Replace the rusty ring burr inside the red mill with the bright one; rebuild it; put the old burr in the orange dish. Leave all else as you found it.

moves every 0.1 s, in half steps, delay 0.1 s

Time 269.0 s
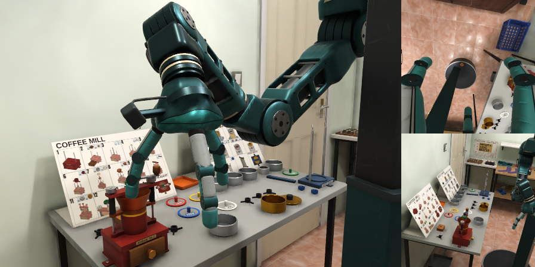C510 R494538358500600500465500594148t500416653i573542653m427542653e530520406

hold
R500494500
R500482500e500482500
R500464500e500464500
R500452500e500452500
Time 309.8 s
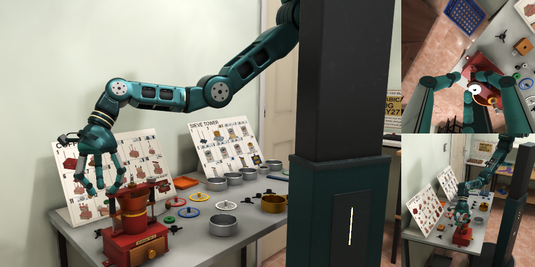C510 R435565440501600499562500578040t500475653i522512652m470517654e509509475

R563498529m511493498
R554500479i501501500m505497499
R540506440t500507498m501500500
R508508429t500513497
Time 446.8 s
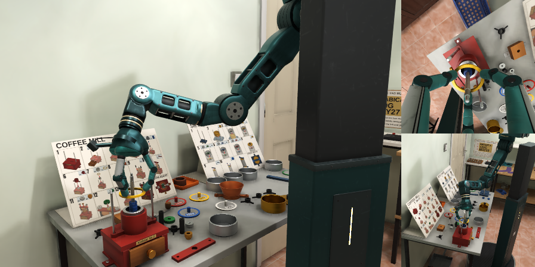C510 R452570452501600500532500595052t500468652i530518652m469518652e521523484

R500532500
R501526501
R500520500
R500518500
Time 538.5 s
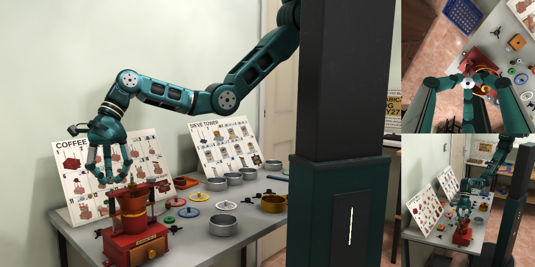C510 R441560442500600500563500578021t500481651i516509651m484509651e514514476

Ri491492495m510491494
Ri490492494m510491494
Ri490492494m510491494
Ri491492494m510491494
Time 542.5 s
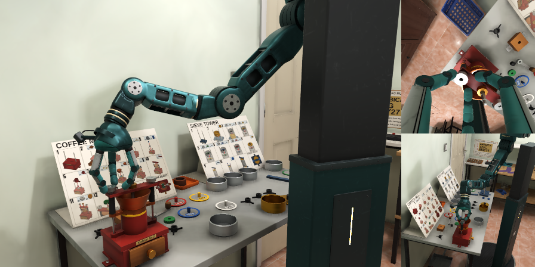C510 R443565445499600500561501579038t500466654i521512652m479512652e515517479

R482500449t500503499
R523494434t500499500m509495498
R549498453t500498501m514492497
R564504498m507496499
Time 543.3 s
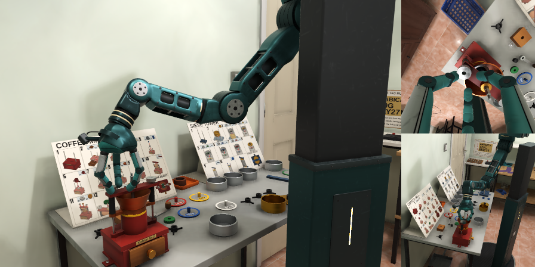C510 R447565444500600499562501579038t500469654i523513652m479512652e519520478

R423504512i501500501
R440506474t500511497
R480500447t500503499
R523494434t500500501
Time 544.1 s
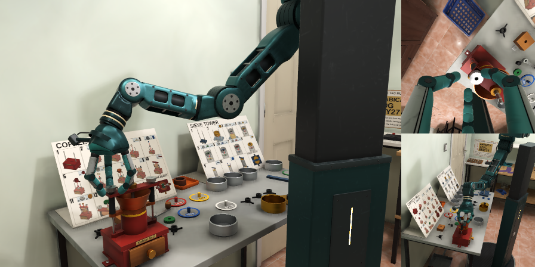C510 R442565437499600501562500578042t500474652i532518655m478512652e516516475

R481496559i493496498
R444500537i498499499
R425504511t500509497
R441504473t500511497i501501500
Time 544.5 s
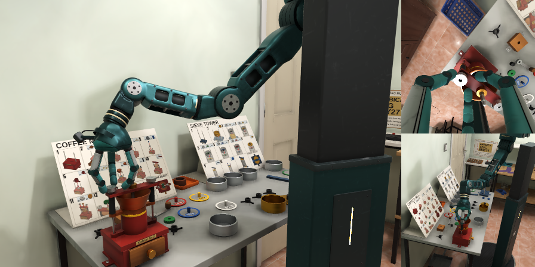C510 R440565446499600500562500579038t500469654i522512652m478513652e515517479

R482500446t500503499
R522494433
R549498453t500498501m513493498
R564502498m506496499
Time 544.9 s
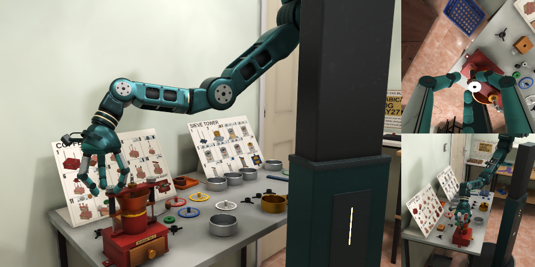C510 R439565437500600500562500578037t500475652i524514652m475514653e511510474

R556506538i495497499m501499500
R528504564i489494498
R483498560i493496499
R444500537i498499500
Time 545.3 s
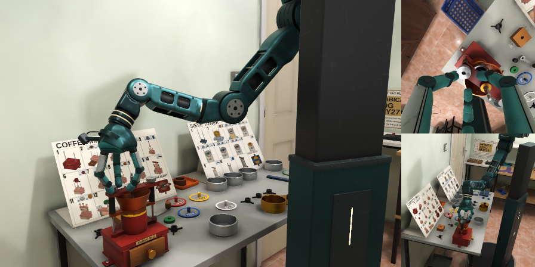C510 R447565444500600499562501579040t500468654i523513653m478513652e519520478

R423504509t500509497
R440504471t500512497
R482500446t500504499
R523496434t500500501
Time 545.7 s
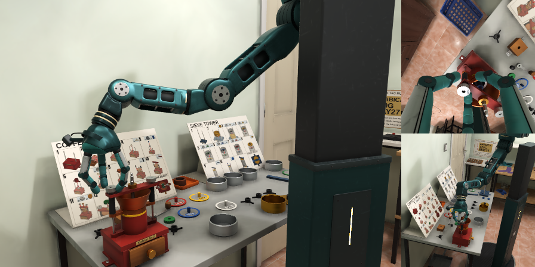C510 R436566443502600500562499578042t500475652i522513653m467519655e510510477

R551500455t500498501m513493497
R564502498m506496498
R556504538i495497498m501499500
R528504564i489494497
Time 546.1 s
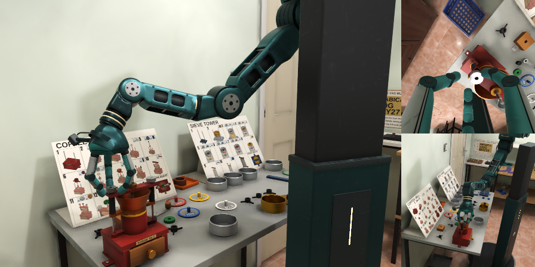C510 R444566438499600501562500578041t500474653i531518655m479512652e516516474

R481498559
R444502537t500502499i498499499
R422504511t500508497
R440504474t500511497i501501501
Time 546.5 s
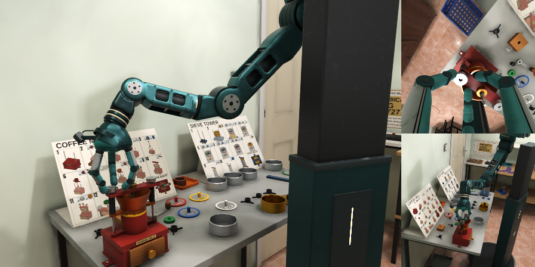C510 R440565446499600500562500579038t500469654i522513652m478513653e516517479

R483498447t500503499i501501501
R523496434m508495498
R549500453t500498501m512493497
R562504496
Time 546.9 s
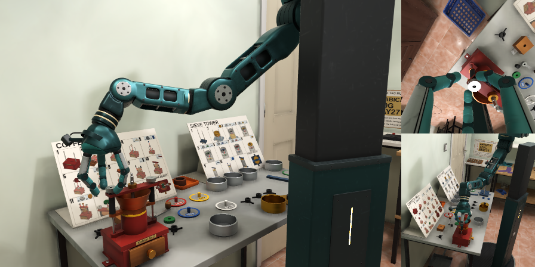C510 R438565439500600500562500578038t500475652i523513653m473515654e511510474

R554504537m501499499
R528504564i489493497m499500500
R481498562
R444500537t500502499i498499499
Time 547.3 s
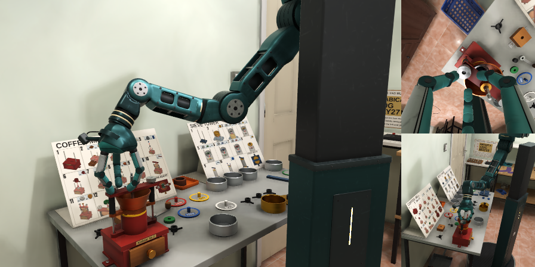C510 R447565444500600499562501579040t500468654i523513653m478513652e519520478

R439504514t500509497
R481504482t500511497
R512500469t500503499
R519496476
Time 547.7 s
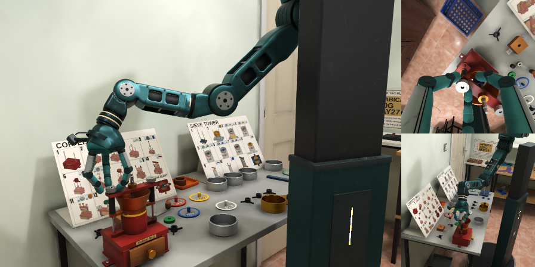C510 R439566444501600500562500578035t500475652i522513652m477513653e513514478

Rt500499501
hold
hold
Rt500499500
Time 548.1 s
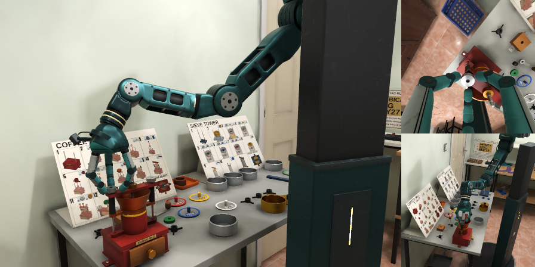C510 R441566442500600500562500578035t500474653i522513652m477513653e514515476

hold
hold
hold
hold
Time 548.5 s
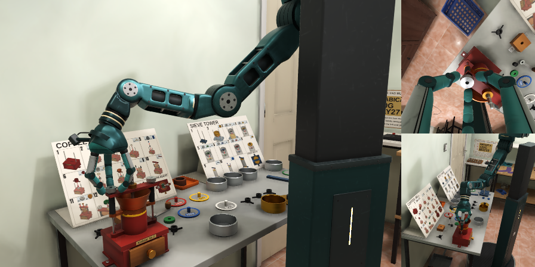C510 R441566442500600500562500578036t500473653i522513652m477513653e514515476

R511500514
R516500529
R492502532
R461502523t500504499
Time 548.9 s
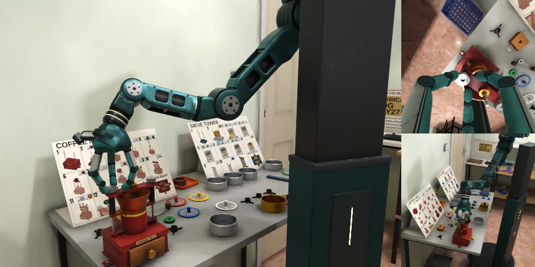C510 R442565445499600499562501578040t500468654i522513652m477513653e516517478

R452500487t500507498
R467498451
R505500432t500501500
R534498437m509495497
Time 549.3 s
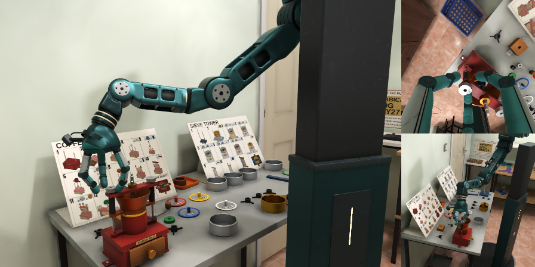C510 R436566442501600500562499578042t500475652i522513652m468518655e509509476

R557502479t500499500m509495497
R563502523m503498499
R548504557m500500501
R508498567i490494497
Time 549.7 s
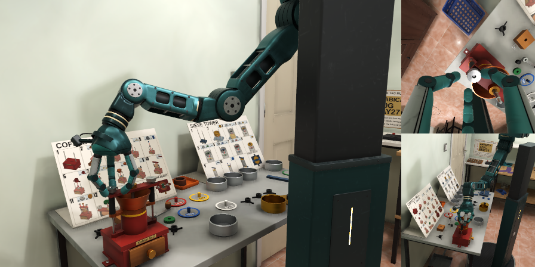C510 R444566438499600501562500578041t500474652i531518654m478513652e517517475

R460498548i496498499
R427504525t500506499i499500500
R428504491t500512498
R459502456
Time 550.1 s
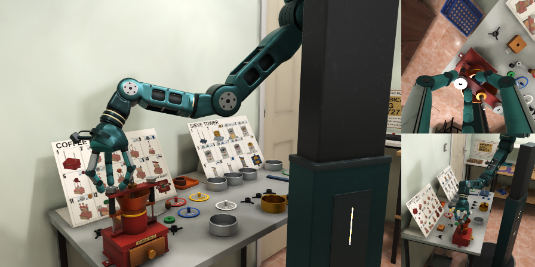C510 R440565446499600500562500579038t500469653i522513652m477513653e514515479

R505496438t500501499
R539498439t500499500m513493497
R560502473m512493496
R562502519m504498498
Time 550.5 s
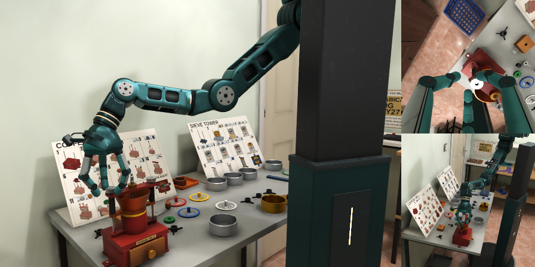C510 R440565436499600500562501578040t500474652i528516654m476514653e512511473

R545506554i491495498m499500500
R507500565i489493497
R462498550i496498499
R429502526i499500500
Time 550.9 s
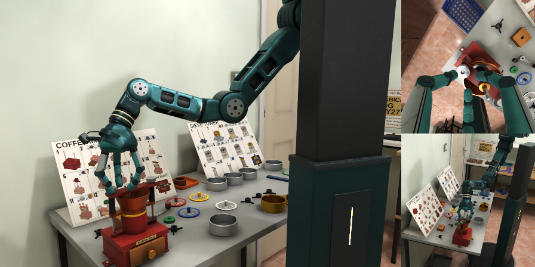C510 R446565444500600499561501579040t500466654i522513652m478513652e519520478

R429504492t500511497
R459502456i501501500
R503496439t500501499
R539494439t500499500m512493497
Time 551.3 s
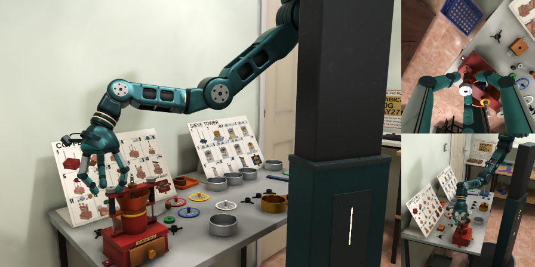C510 R436566442501600500562499578043t500475652i522513652m466519655e509509476

R560500473m512493497
R563504517m503498499
R544508552i491495498
R505500567i489494498m498501501
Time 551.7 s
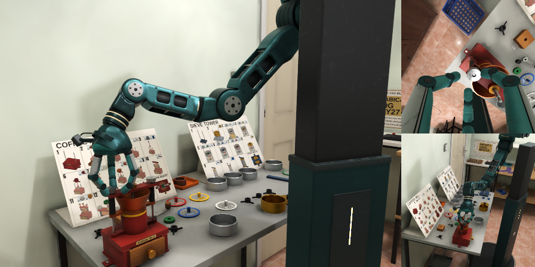C510 R446566439500600500562500578038t500474652i528516653m479512652e517518475

R460496551i496498499
R429502526i499500500
R425504494t500511498i501501500
R456504459
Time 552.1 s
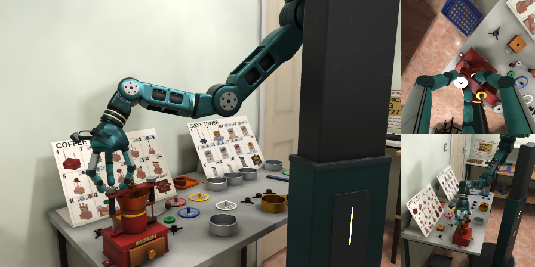C510 R438566445500600500562500579037t500471653i522512652m477513653e514515479

R502496441t500502500m503498499
R539496433t500499500m511493497
R560500465m512493496
R562504513m504498499
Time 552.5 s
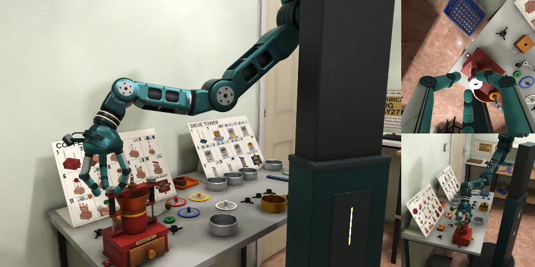C510 R439565438500600500562500578037t500475652i523513652m475515653e512511474

R547508555i492495498m500500501
R512506571i488493498m498501501
R462496553i495497499
R430502525i499499500
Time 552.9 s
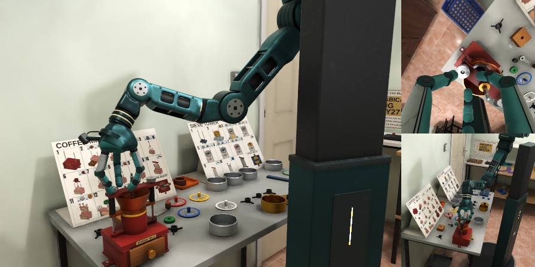C510 R447565444500600498561501579040t500467654i522513652m477513653e519520478

R419502496t500509498
R453506462t500508498i501501500
R500498445t500502500
R534494443t500499500m512493497
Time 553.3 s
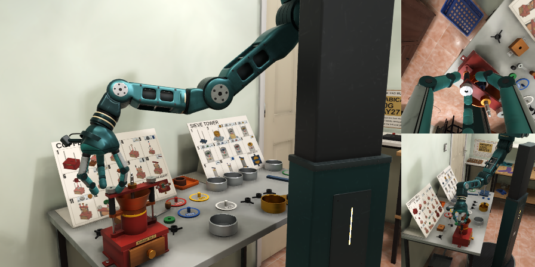C510 R436566443502600501562499578043t500475652i522513652m467519655e509509476

R536498483m512493496
R519502526m504498499
R510506537m500500501
R504502524i496498499m498501501
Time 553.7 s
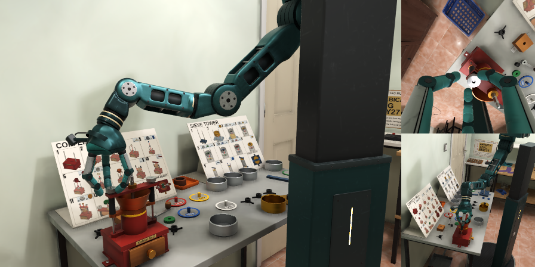C510 R440565439499600501562500578037t500474652i526515653m479512651e514514475

hold
R500498500
hold
hold
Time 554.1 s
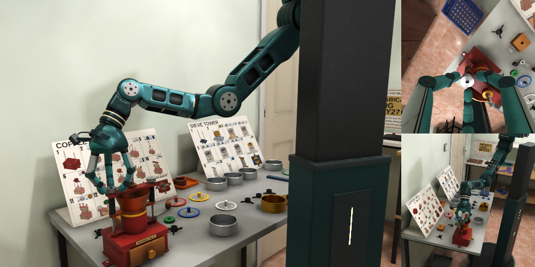C510 R441566442500600500562500578036t500474652i522513652m477513652e514515476

hold
hold
hold
hold
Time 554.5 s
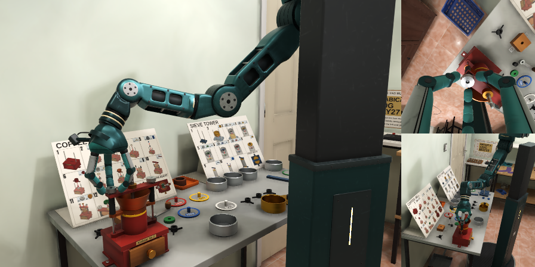C510 R441566442500600500562500578036t500474652i522513652m477513652e514515476

R500482497t500497500i503502500m497502500
R500464500t500495500i504502500m496502500
R504450510t500496500
R512452524
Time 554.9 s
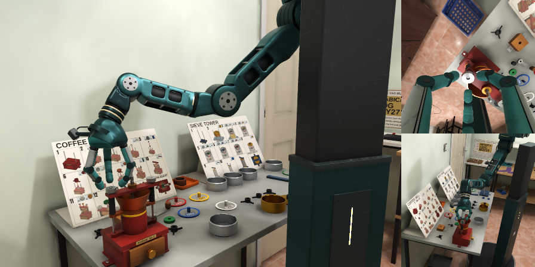C510 R441561442500600500562500578042t500470652i525514652m475515652e514515476

R526460547500504500500
R536474568
R546490586500506497500
R550504596500508497500
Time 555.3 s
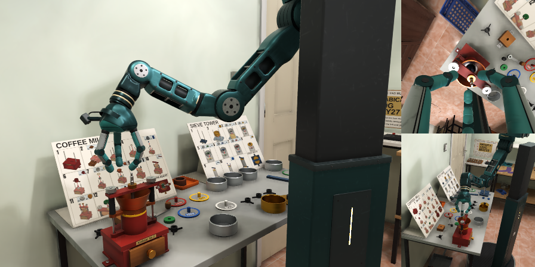C510 R447554452499600500564501577044t500469652i526515652m473515652e517519481

R551524598501510499500
R548544592501508499500
R542566579501508499500
R535582569500508500500
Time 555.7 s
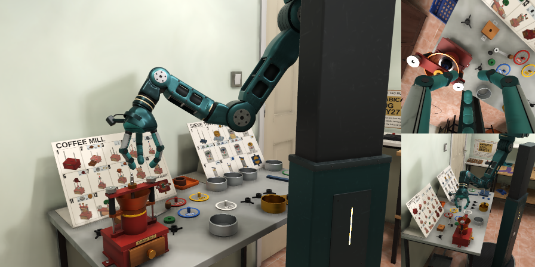C510 R456558470500600500568500573044t500469652i526515652m473515652e528528490

R534590562500508500500
R532592560500508500500
R531592559501510499500
R531590559501510499500
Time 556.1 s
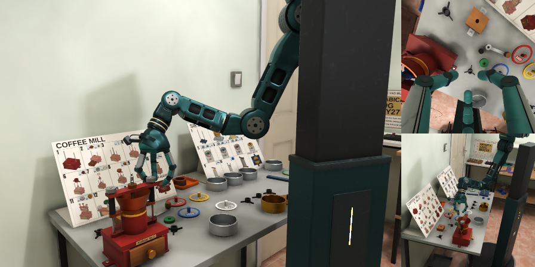C510 R464578485500600500573500568044t500469652i526515652m473515652e540535496

R529586557500510500500
R527580552501508501500
R520562539501506501500
R513540526501504501500
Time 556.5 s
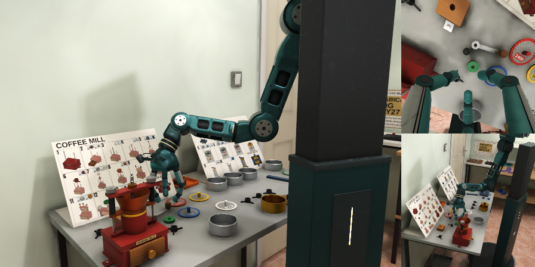C510 R469594495500600500577500564044t500469652i526515652m473515652e548538499

R507520513
R503506503500502500500
hold
hold
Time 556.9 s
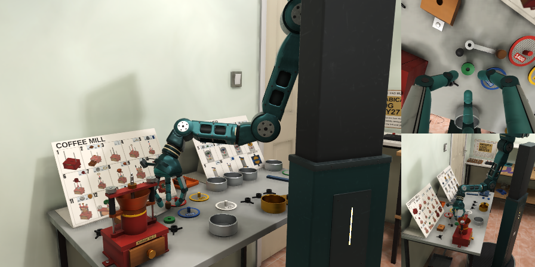C510 R471599499500600500578500562044t500469652i526515652m473515652e550538500

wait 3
R499514501
R499530501
R500544500
R500548500
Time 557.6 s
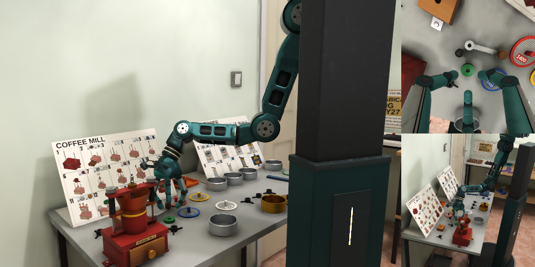C510 R471602499500600500578500562044t500469652i526515652m473515652e550538500

R500546500
R500538500
R500528500
R500520500
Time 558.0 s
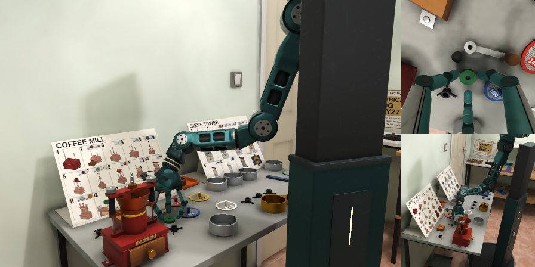C510 R471611499500600500578500562044t500469652i526515652m473515652e548538500

R500510500
hold
hold
hold
hold
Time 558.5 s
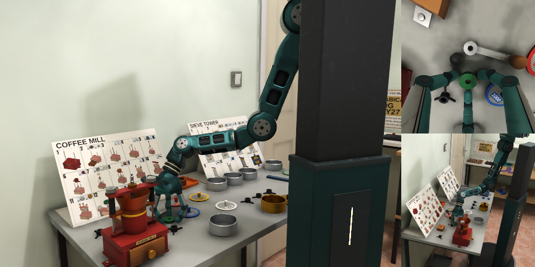C510 R471614499500600500578500562044t500469652i526515652m473515652e547537500

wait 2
Rt500505500i495497500m505497500
Rt500511500i491495500m510494500
Rt500512500i490494500m510494500
Rt500502499i497498498m504498498
Rt500504497i492496496m507496496
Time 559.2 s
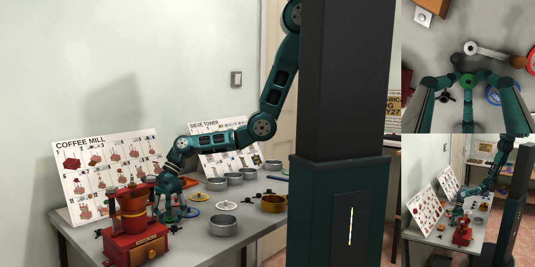C510 R471614499500600500578500562034t500476654i522513654m478513654e547537500

Rm508496495
R500492500i493496497m507496497
R500474500
R500458500
